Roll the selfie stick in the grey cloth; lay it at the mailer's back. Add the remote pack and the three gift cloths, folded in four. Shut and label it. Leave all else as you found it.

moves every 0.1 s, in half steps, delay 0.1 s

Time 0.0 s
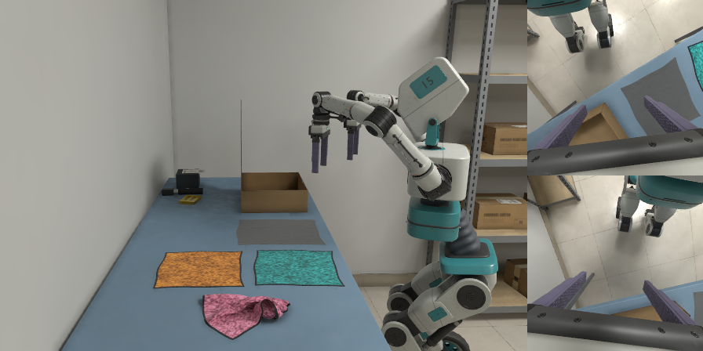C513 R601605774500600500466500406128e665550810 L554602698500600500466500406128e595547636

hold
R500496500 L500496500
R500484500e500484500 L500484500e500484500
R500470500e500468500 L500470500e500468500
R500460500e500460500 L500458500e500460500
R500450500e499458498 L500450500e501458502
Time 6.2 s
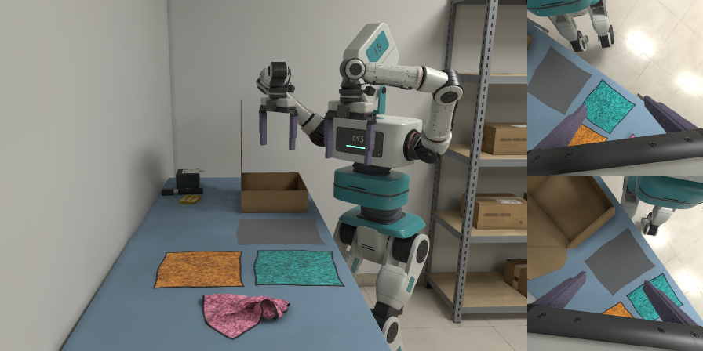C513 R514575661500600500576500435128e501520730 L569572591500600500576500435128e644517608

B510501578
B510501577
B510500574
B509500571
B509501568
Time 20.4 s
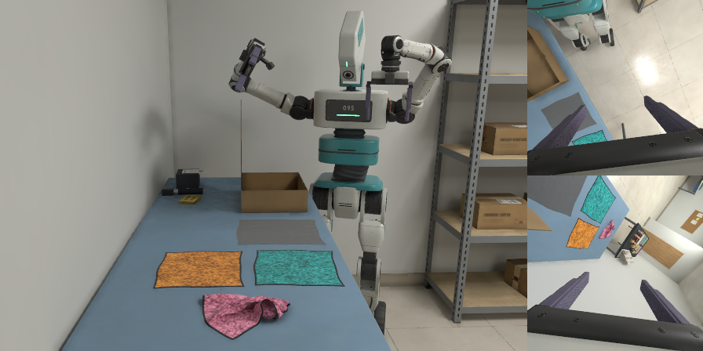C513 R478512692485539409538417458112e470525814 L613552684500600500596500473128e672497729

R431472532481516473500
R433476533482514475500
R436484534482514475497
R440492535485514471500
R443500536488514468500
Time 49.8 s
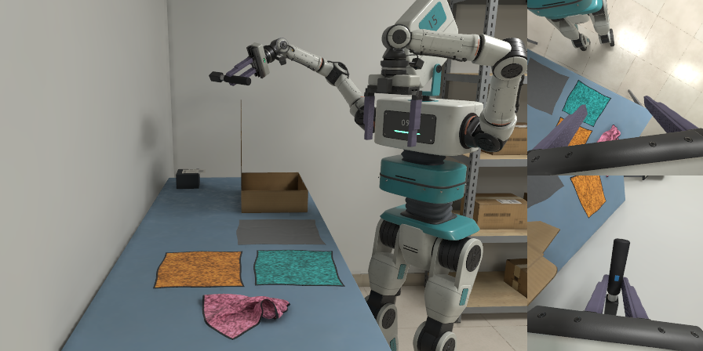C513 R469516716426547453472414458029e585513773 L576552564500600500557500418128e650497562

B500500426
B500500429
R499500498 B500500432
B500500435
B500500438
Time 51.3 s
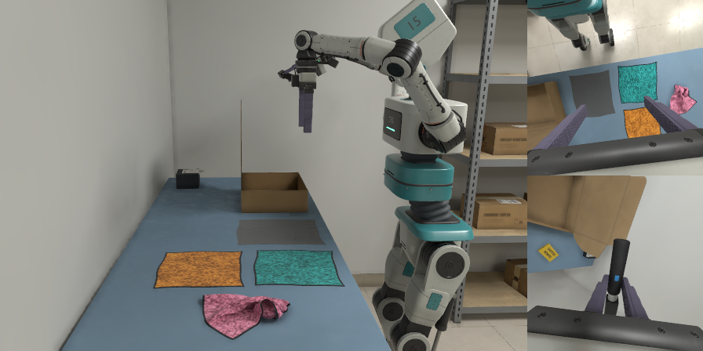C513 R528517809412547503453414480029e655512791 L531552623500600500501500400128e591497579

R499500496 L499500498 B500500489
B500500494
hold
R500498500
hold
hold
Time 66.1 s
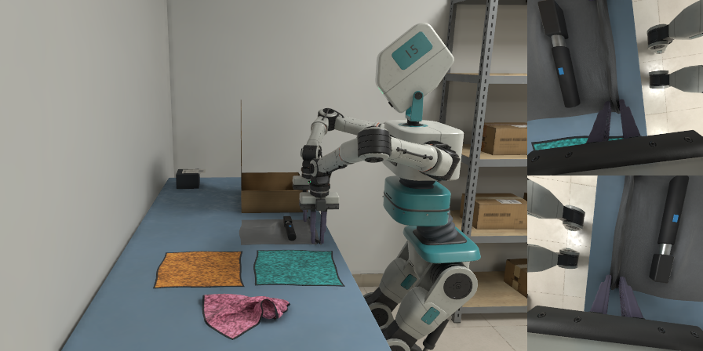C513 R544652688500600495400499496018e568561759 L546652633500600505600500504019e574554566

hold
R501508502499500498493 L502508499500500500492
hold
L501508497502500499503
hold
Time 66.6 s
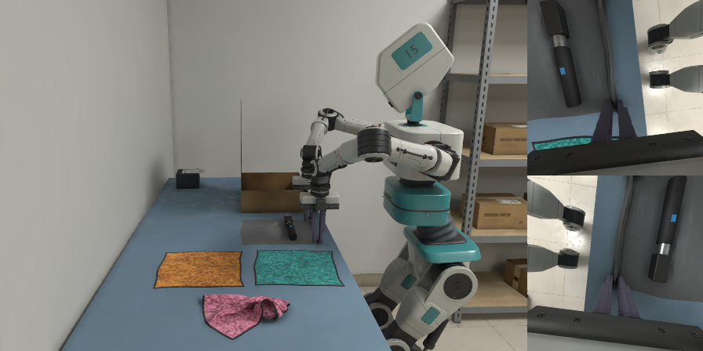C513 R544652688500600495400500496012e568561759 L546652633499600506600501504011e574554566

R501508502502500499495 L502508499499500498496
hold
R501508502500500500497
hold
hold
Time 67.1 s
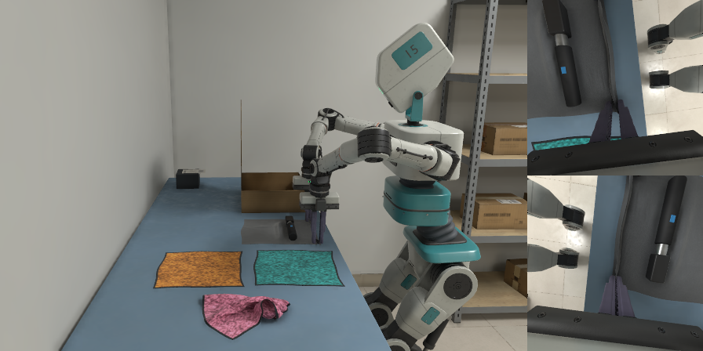C513 R544652688499600495400499496002e568560759 L546652633499600505600500504011e574554566

hold
L501508497500500500497
hold
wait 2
L501510497499500498497
hold
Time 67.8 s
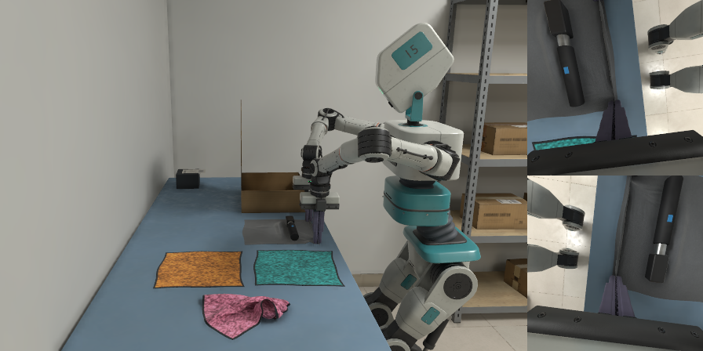C513 R544652688499600495400499496002e568560759 L546652633499600506600501504002e574554566

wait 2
R501500502 L501502497
R498492501 L499492496
R496478501501500497500 L497480497499500498500
R494468502500502496500 L495468498499500496500
R490468502 L490466497499500496500e503484503
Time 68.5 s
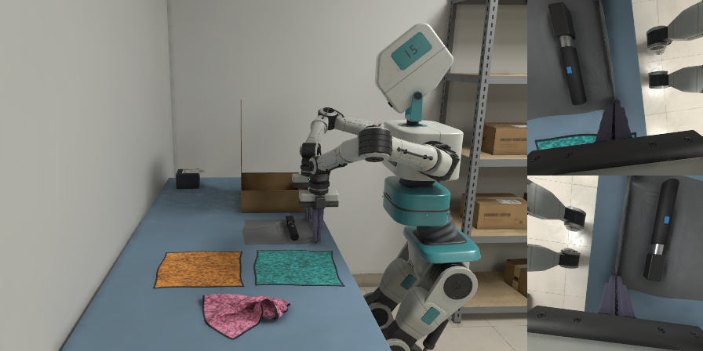C513 R543648688501600495400501497002e569559759 L546648633501600506600499504002e575553566

R485470501500500496500 L485470499500500496500e502484506
R481470501500500496500 L482472498500500496500
R478474499502500495500 L480474497498500494500
R477478500502500495500 L476476498500500494500
R472480500500500494500 L473480497500500494500
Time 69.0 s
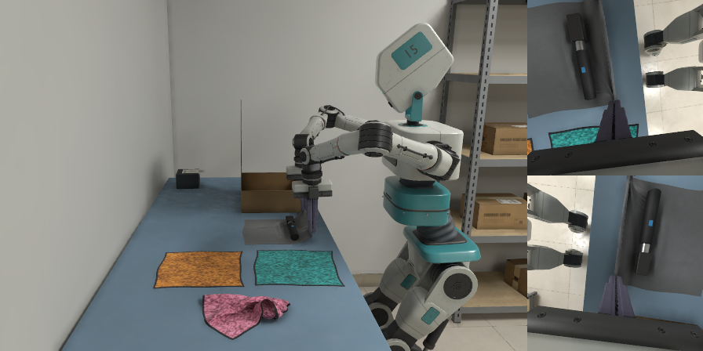C513 R538640688506600495400506497002e568557757 L540640633506600506600494504002e575551567

R470486500500500494500 L471486498500500494500
R470492500502500493500 L470492498500500494500
R468496499502500493500e490502474 L467496497500500494500
R466498500502498493500 L467500497500502494500
R466500500500498496500 L467502497500500494500
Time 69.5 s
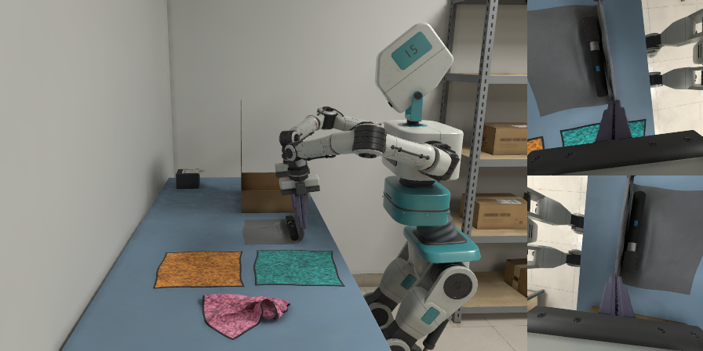C513 R530637688513599495401513496002e565559750 L532637632512599507599487504002e571553572

R468504499500500496500 L467504497498500494500
R470510500502502493500 L470510498499500492500
R472518500502500493500 L471516498499500492500
R474524499502500493500 L475522496500500494500
R479524501500500494500 L480524497500500494500
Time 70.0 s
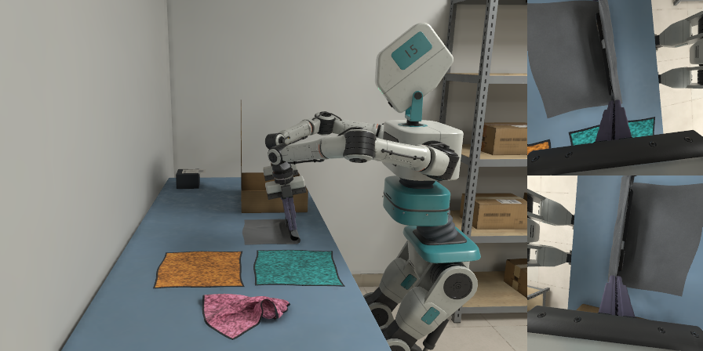C513 R521641688520598496402520496002e562564742 L524641632520598507598480504002e566558579

R485520501500500496500 L484522497
R490516502501500497500 L491518499499500498500
R496510501 L495510498
hold
hold
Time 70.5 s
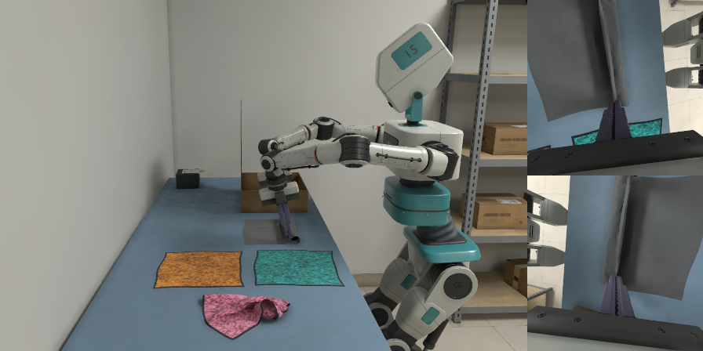C513 R519644687522597496403522496002e561567738 L521644632522597507597478504002e564562582

hold
R498502501 L499502498499500498500
R496506501501500497500 L497506499
R496510501 L496508500
R496512501 L495510498499500498500
R494514502502500499500 L497512497
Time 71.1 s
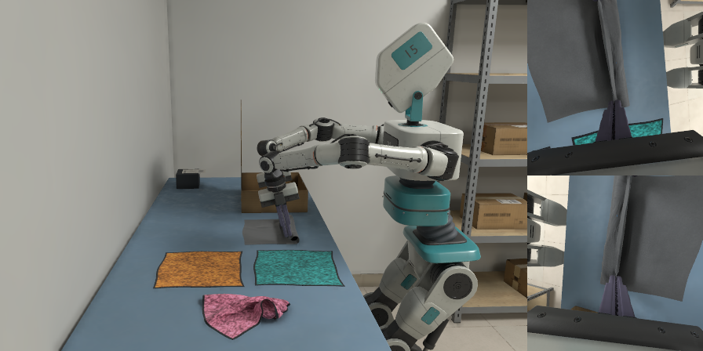C513 R519645687524597496403524496002e561569736 L521646632523597507597477504002e563563584

R496516501501500497500 L497514499499500498500
R498516501501500497500 L497514497499500496500
R499516503501500497500 L499514496
R500520504 L499514496
R500522504 L499516496
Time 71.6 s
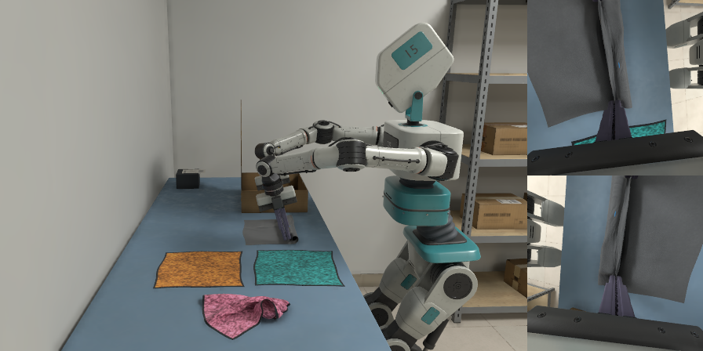C513 R518648687526596495403526496002e560572734 L520649632525596507597474504002e563566585

R500518504 L500512496
R500514504 L500510496
hold
L498504494
hold
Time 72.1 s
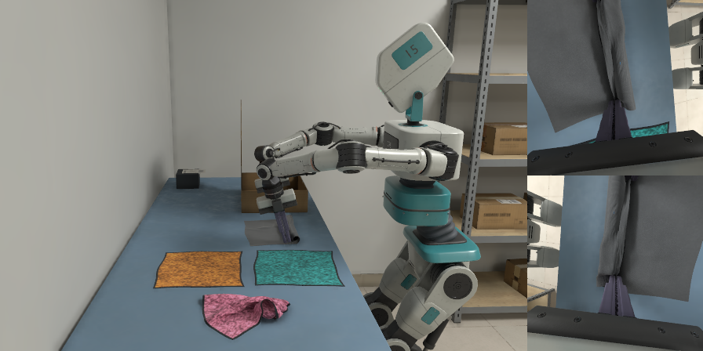C513 R518650687526596495404526496002e560572734 L520651632525596508597474504002e562567585

hold
R496508506503500501513 L495500493497500499513
R493504505 L492496495
R493504505
hold
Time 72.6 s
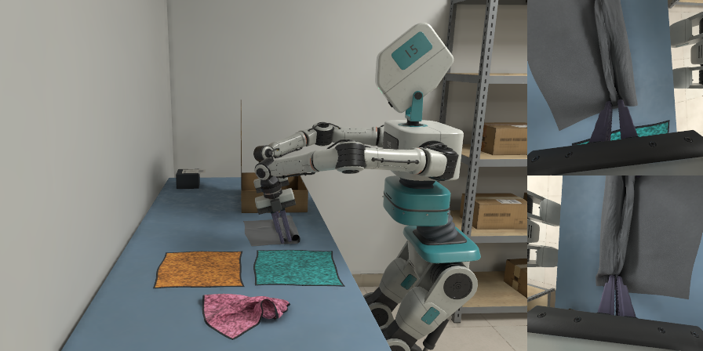C513 R517651688526596495403526497015e560573733 L519651632526596507596474504015e562567586

hold
hold
hold
R497498499 L497498499
R497494499500500500503 L496494500500500500503
R496488501 L495488498
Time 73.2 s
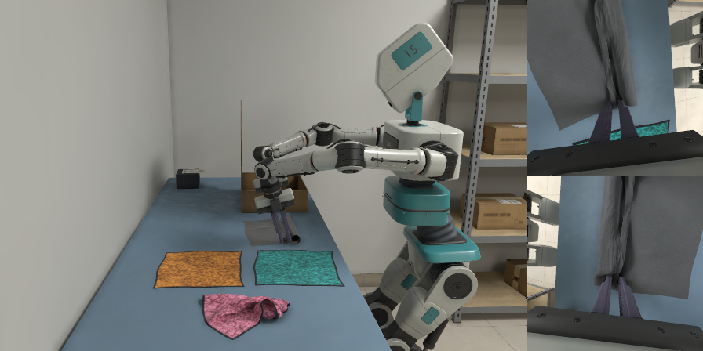C513 R517650688526597496403526497015e560572732 L519650631526596507596474504015e562567587

R495482504500500500504 L495480498500500500504
R495476504501500502500 L496474495499500503500
R496470506500500504503 L498470494500500504507
R497460514501500508500 L498462490501500508500
R496456518500500511500 L497456486500500511500e516460475
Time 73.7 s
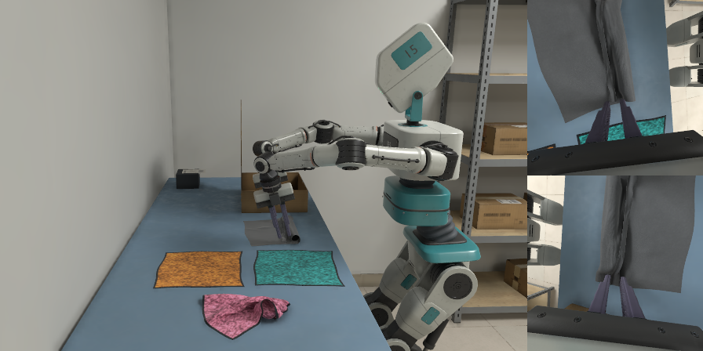C513 R515643689523597496403523497022e561567736 L518643630523597506597476504022e564562584

R497458516499500509500 L497460486499500509500
R497468514500500504500 L498468490500500506500
R499484509501500502500 L500482494
R501496502500500500503 L499496498500500500503
R500500500500500500500
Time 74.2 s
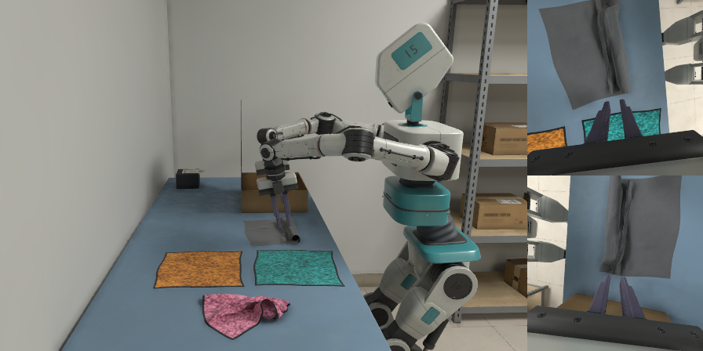C513 R515635692517598496402517496022e562563741 L517635627517598506598483504022e566557580

hold
hold
hold
hold
R504496505501500502500 L500498500500496504500
R508490510501500504500 L500494500498488511503
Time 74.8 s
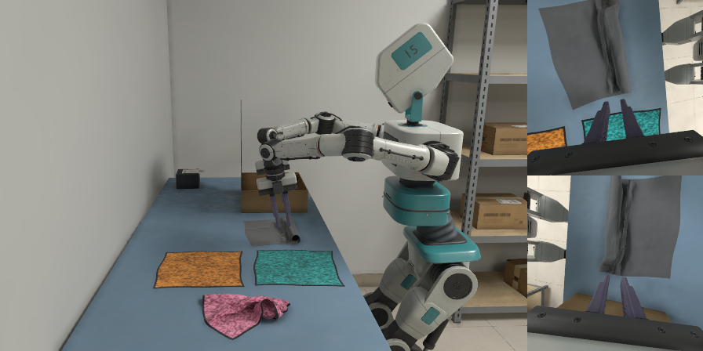C513 R515635692517598496402517496025e563562742 L517635627517598506598483505025e566556580

R513482517500500506500 L498490501498482518500
R516476522501500508500e514470538 L499488503499478522504
R517474524503500508500 L499486503500474523500
R517476524503500508503 L498488501498474524500
R515478524501500508500 L498490501498476524500
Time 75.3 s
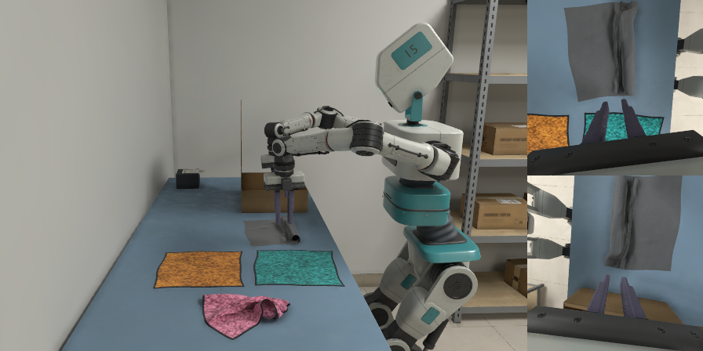C513 R519629698510599498401510497025e567555752 L517632628496600506597502524029e573549572

R517480524501500508504 L499490503499474522504
R519480523503500508500 L501490504499474522500
R517482524503500508500 L501492502498476524500
R518484525503500508500 L499494503500476523500
R518484525502500506503 L501496502502474523504
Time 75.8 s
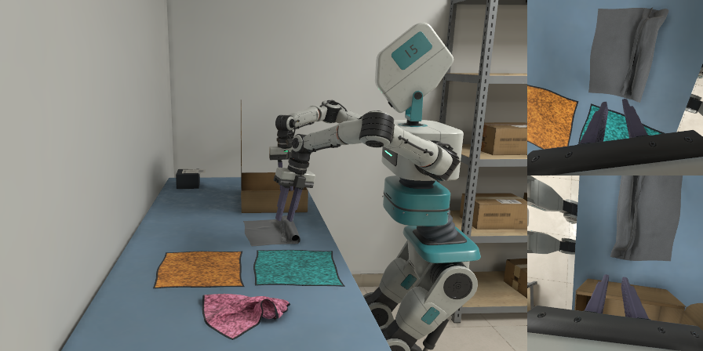C513 R524624704502600499400502497029e573551762 L517630628473596501585523546033e577542569

R519486523 L502498506506474523500
R522488524 L503498509512476521500
R522488524500500500500 L504498511516478520500
R520488525500500500504 L504498511518478519504
R520488525 L505498513516478522500
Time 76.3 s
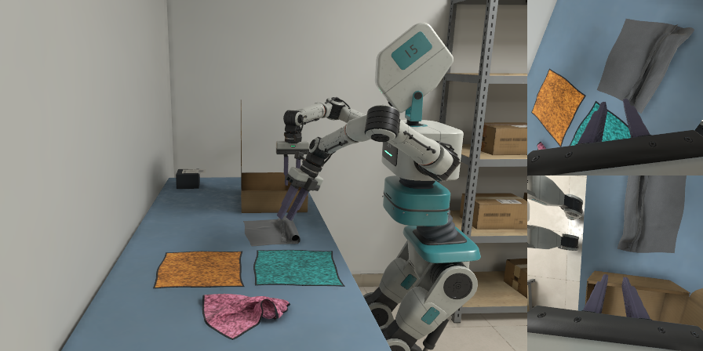C513 R529620711499600500400499497036e578549770 L518629631453588502566533567041e580540567

R522490526 L506500515516478522500
R522492526 L506500517516478520500
R520490525500500500504 L504500518516478520504
R520490525 L505500519516478522500
R522492526 L507500519516476522500
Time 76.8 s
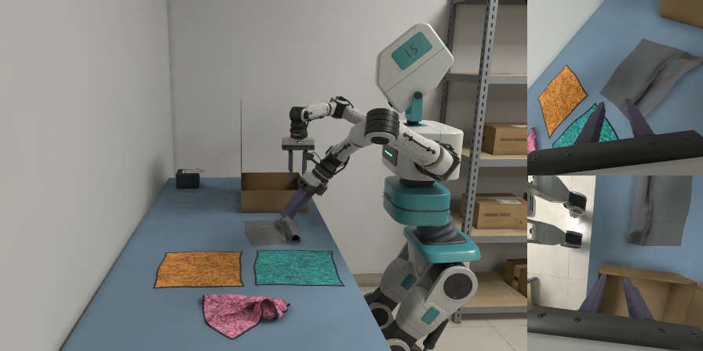C513 R535617718499600500400499497040e584549777 L519629635436577503544533584045e577543568

R522494526e525492521 L506498517516476522500
R522494526502500499504e525494521 L504500518516478522504
R524494525 L504500518516478522500
R522494526499500498504 L504502516516478522503
R524494525 L502504516517482524500
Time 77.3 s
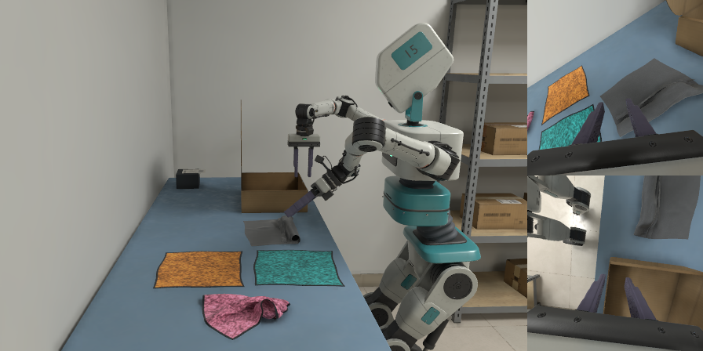C513 R542615725499600500400499497048e591549784 L521629640421561499518525595052e569551577

R524494525500500500505 L502508518518486525500
R524496525 L502516518519488527500e470548545
R526496524502500499505 L501526521517490528505e469558556
R527498526 L502534523517492528500e472550574
R526498524 L503536520517492528500e477526600
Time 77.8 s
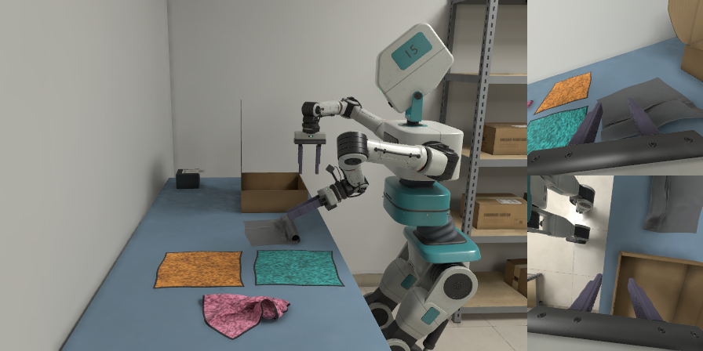C513 R549614732499600501400499497058e599551790 L521633646409540497501510599057e561564592

R522498520 L502528516515494522500e488510600
R516498515 L500520513510494516500e494512570
L500510504505496507500e499508539
R503500501499500498503
L499500498500500500500
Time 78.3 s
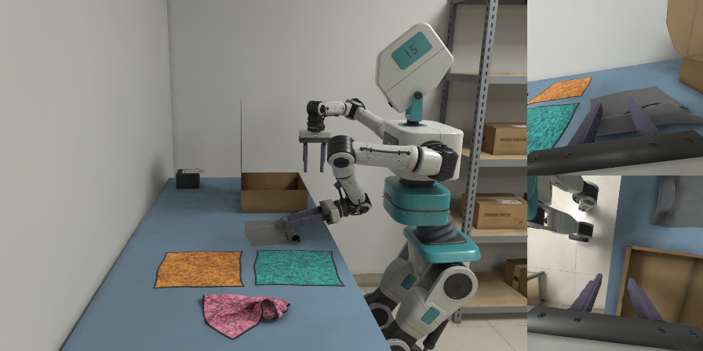C513 R553614737500600500400500497058e602552793 L522639649403526496496500600057e559567608

R500500500500500500500
hold
hold
hold
L501508502500492500500
L503516503500486500500
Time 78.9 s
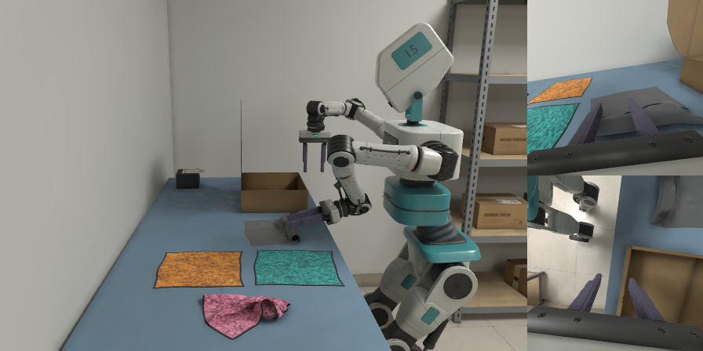C513 R553614737500600500400500497061e602552793 L522639649403526495495500600057e559568609

L503516501500488500500
L500510500500494500500
L500508500
L500506500
hold
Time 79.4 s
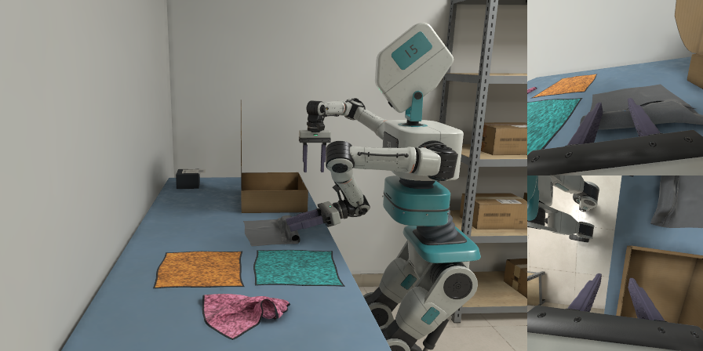C513 R553614737500600500400500497061e602552793 L522642649404525488488500599057e559572612

hold
L499506498
L496508500
L489508498
L482508498
L480508497
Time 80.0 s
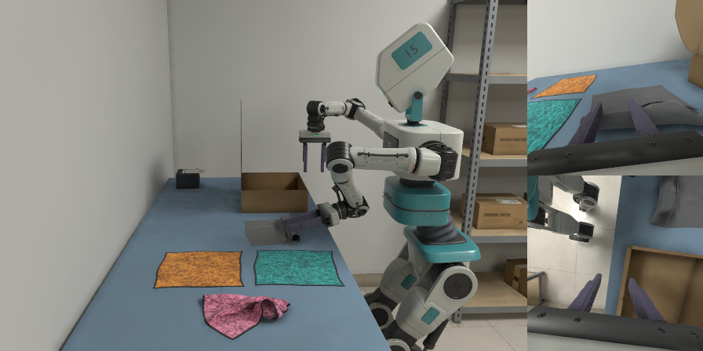C513 R553614737500600500400500497061e602552793 L520643649404525488488500599057e559572611

L479508495
L477510496
L477510496
L478508498
L479510495
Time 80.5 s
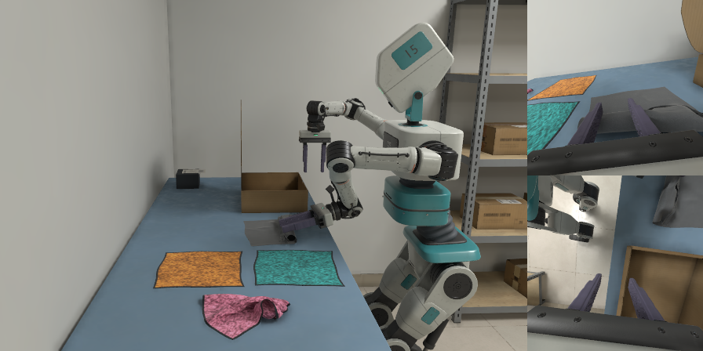C513 R553614737500600500400500497061e602552793 L514643648404525488488500599057e559571609

L479510495499500498500
L477510496
L477510496
L479512495
L479512495e501498502
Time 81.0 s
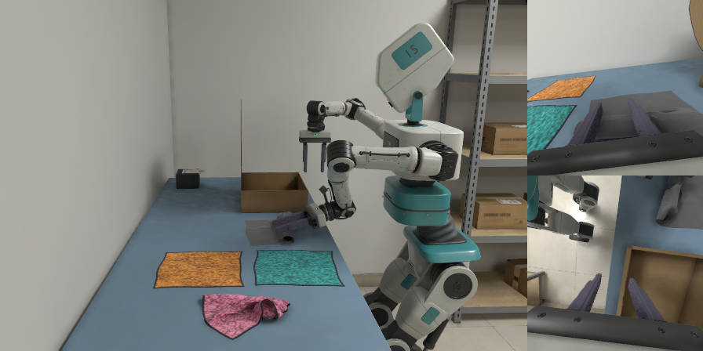C513 R553614737500600500400500497061e602552793 L508644648404525488488499599057e559571607

L481512494e500496506
L481510494
L480508497
L478506498
L480506497
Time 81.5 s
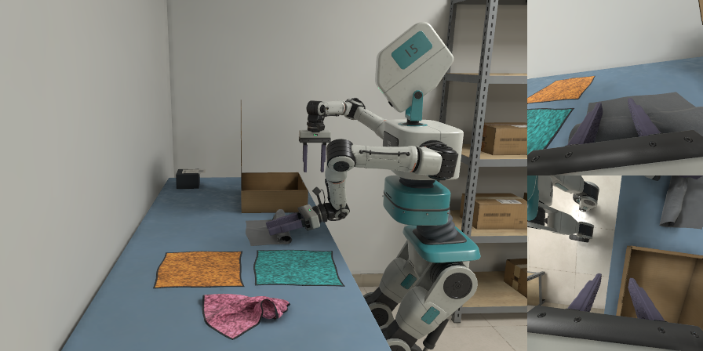C513 R553614737500600500400500497061e602552793 L502645647404526488487500599057e559570607

L486504497
hold
hold
hold
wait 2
L491504499
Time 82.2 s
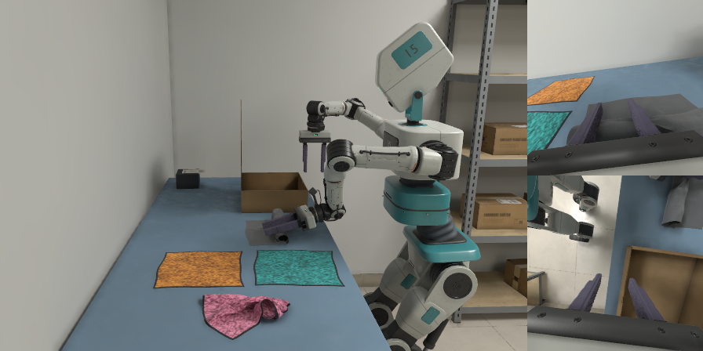C513 R553614737500600500400500497061e602552793 L500645646404526488488500599057e559570607

L482506496
L477506496
L477506496
L477506496
L477508496
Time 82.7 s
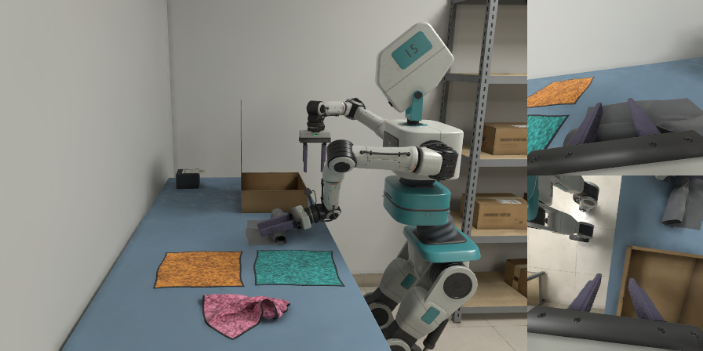C513 R553614737500600500400500497061e602552793 L494646646404526488488499599057e559570606

L477508496
L479508495
L479508495
L480508497
L478506498
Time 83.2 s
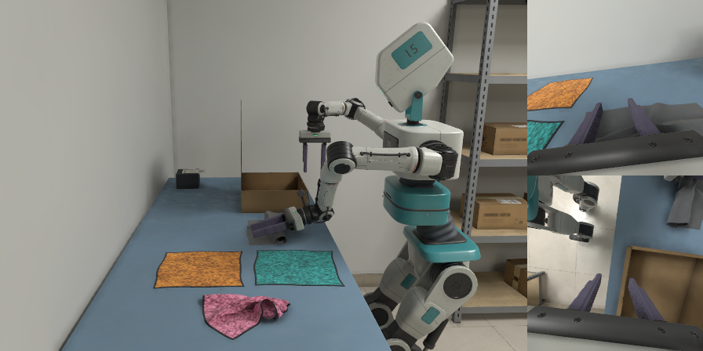C513 R553614737500600500400500497061e602552793 L488647645404526488487500599057e559572605

L478504498
L477504496e500500506
L477504496
L478502498
L478504498
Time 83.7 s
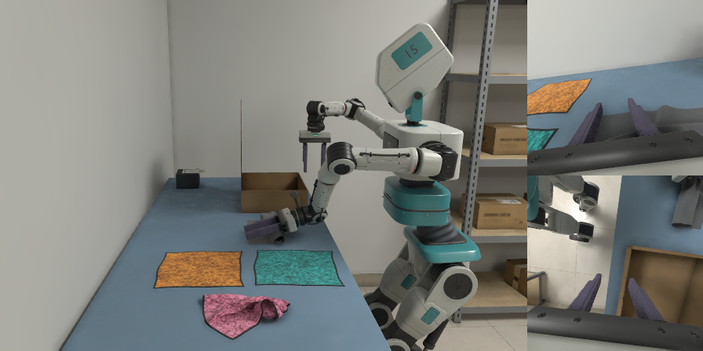C513 R553614737500600500400500497061e602553793 L482648644404526488488500599057e559572606

L478502498
L480500499
L487500499
hold
hold
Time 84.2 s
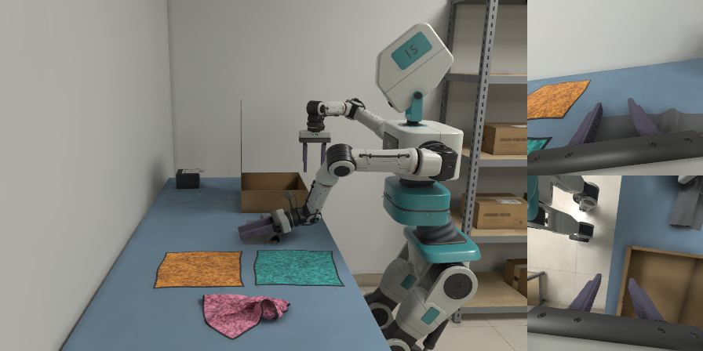C513 R553614737500600500400500497061e602552793 L478648643404526488488500599057e559574606

hold
L502496499
L503492501
L505488502
L513482501
L532478505500502500500e502472499
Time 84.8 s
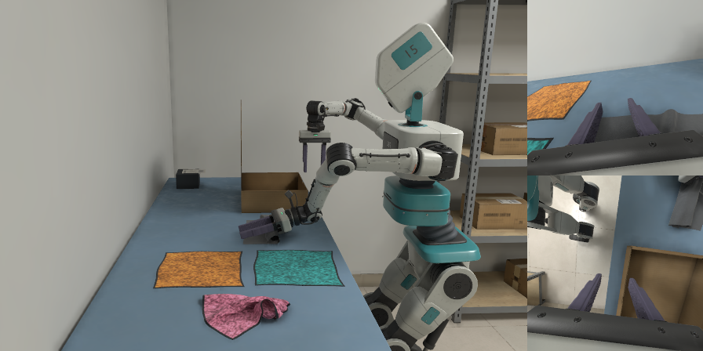C513 R553614737500600500400500497061e602552793 L479646644404526488488500599057e559571605

L550478509500504500500
L567478514500504500500
L574480515500504500500
L565488510500504500500e502486506
L549498505
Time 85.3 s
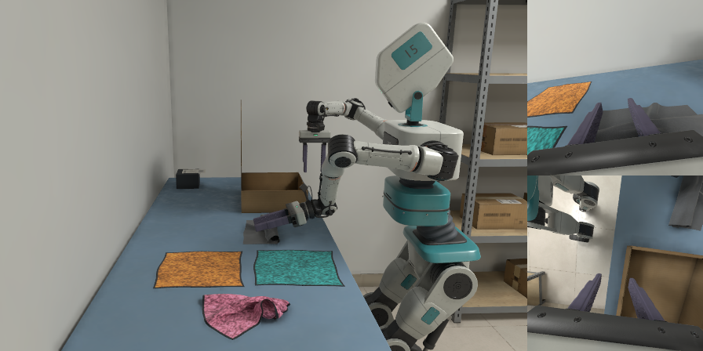C513 R553614737500600500400500497061e602553793 L496641647404526492492500600057e560565604

L531506503
L518512502
L509512501
L503508501
L500506500
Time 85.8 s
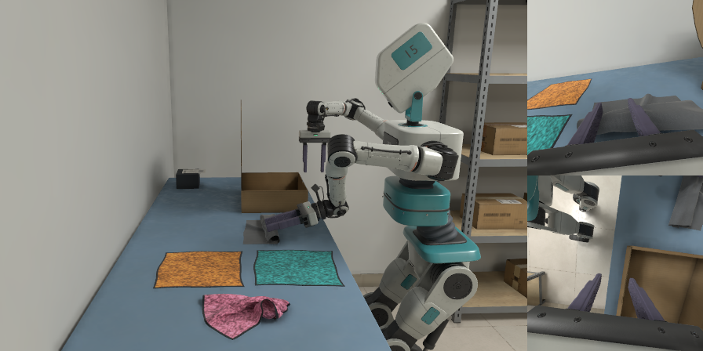C513 R553614737500600500400500497061e602553793 L502642647404526493492500600057e559567606

L500506500
L500506500
hold
hold
L500508500
L496508500e500498506
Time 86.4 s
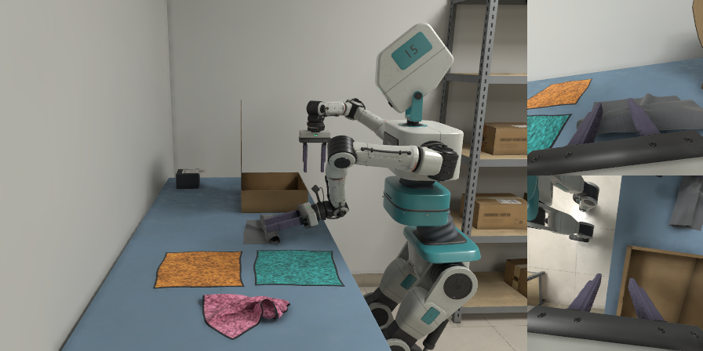C513 R553614737500600500400500497061e602553793 L502642647404525492492500600057e559567606

L489510500e500496506
L482510498e500500506
L480510497
L478510498
L478510498
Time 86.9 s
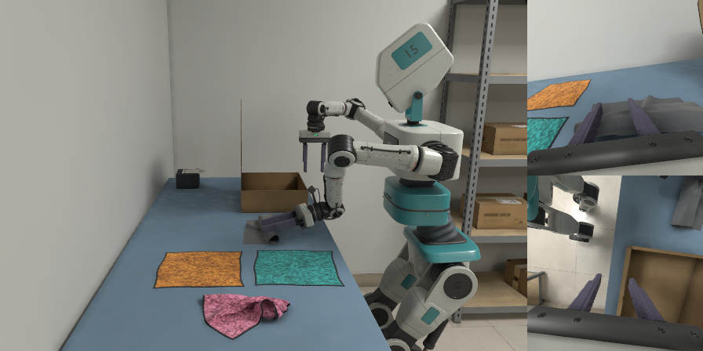C513 R553614737500600500400500497061e602552793 L497643647404525493492499600057e559567607

L478510498e500500500
L477512496e500498506
L478510498
L478512498
L478512498
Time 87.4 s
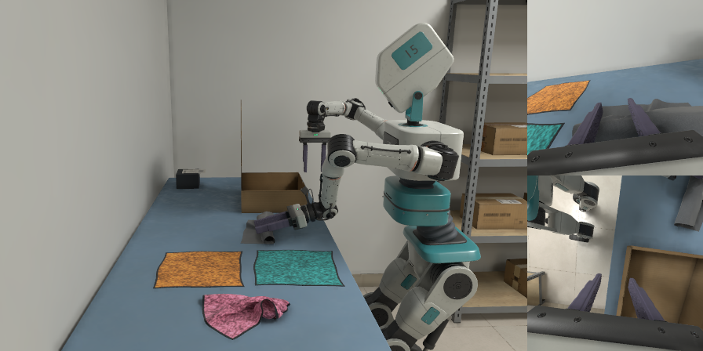C513 R553614737500600500400500497061e602553793 L491644647404525493492499600057e559567607

L480512497
L480512497e500504504
L478512498e500504504
L478514498e500506504
L480514497e500506504
